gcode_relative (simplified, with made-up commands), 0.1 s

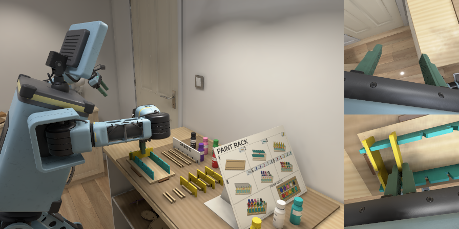R 456 -11 76, 0 0 -100, 1 -100 0, 5. L 414 396 339, 57 0 -82, -41 -86 -29, 70. Base. Camera -34 -1067 651, 52 80 -30, 84 -55 -1

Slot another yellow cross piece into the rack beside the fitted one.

T1 G91 G1 X0.3 Y-0.2 Z-4.9 A0.0 B0.0 C0.0 S0.3
